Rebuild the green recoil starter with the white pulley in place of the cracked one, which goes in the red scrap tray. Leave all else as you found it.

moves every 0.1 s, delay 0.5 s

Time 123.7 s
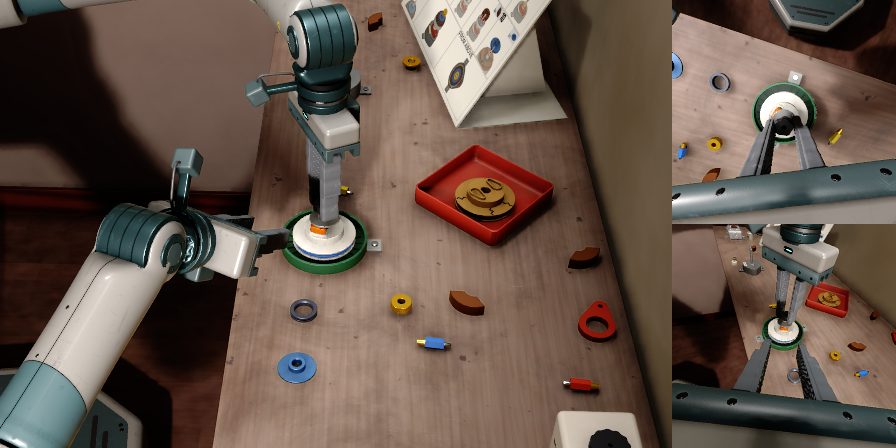C541 R478702480541557571587500451040e408690364 L496720511500600500481500598028e460663588

L499499501500530499500
hold
hold
hold
hold
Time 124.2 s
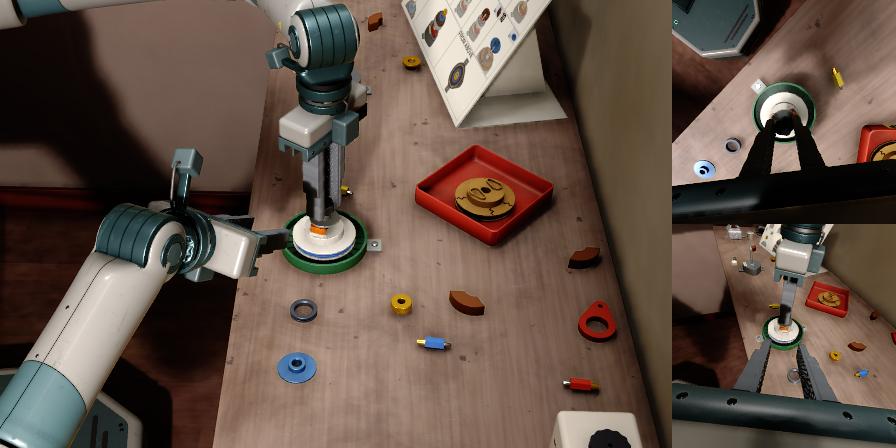C541 R478702480541557571587500451040e408690364 L496720511500600500568501573028e460665587

L499499501500500500511
hold
hold
hold
L499499501500487499500
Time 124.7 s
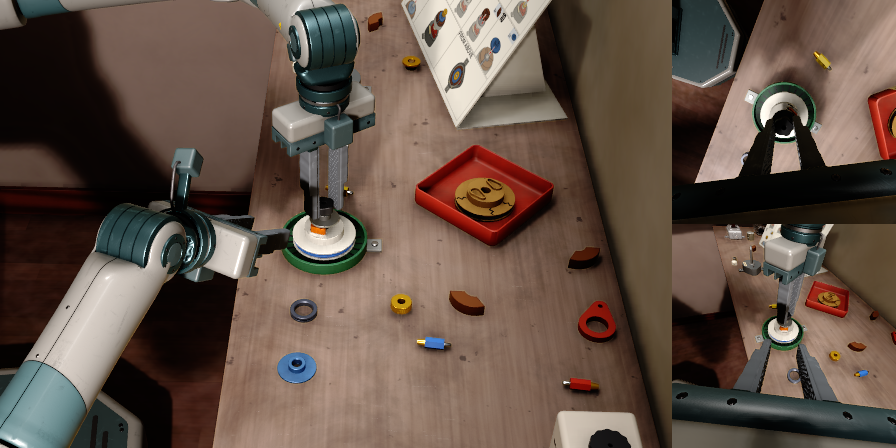C541 R478702480541557571587500451040e408690364 L496720511499600500585501553028e460665587

L499499501500465499500
L499499501500444500500
L499499501500431500500
L499499501500427500500
L499499501500425500500
L499499500500425500500
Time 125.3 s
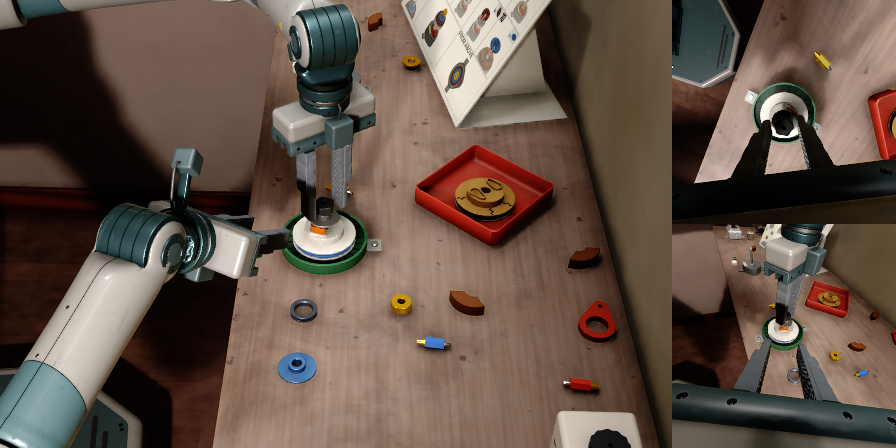C541 R478702480541557571587500451040e408690364 L496720511499600500584501555039e460665587

L499499501500425500500
L499499501500425500500
L499499501500425500500
L499499501500425500500e499495500
L499499501500425500500
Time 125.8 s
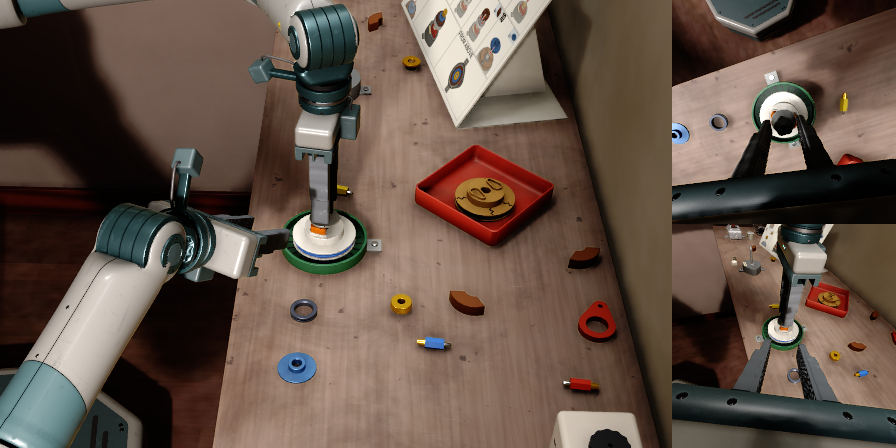C541 R478702480541557571587500451040e408690364 L496720511500600500500500600039e460664587

L498499501500425500500
L498499501500425500500
L499499501500425500500
L499499501500424500500
L499499501500424500500
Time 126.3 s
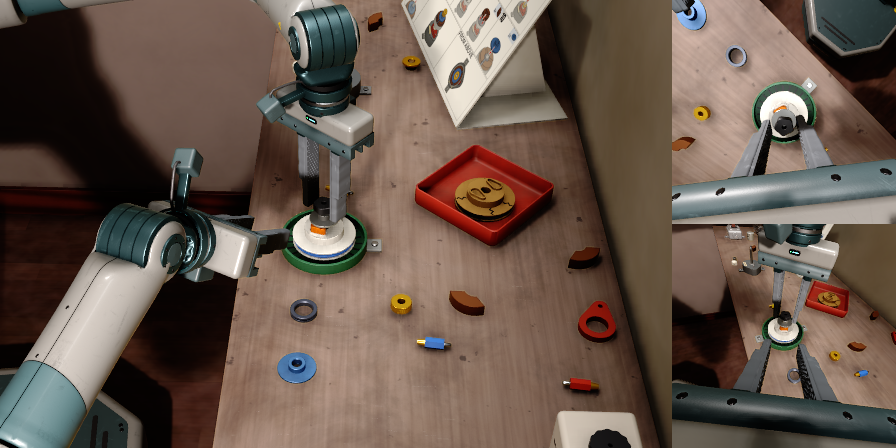C541 R478702480541557571587500451040e408690364 L496720511500600500420500559039e460662587

L499499500500425500500
L499499500500425499500
L499499501500425499500
L498499501500425500500
L499499501500425500500
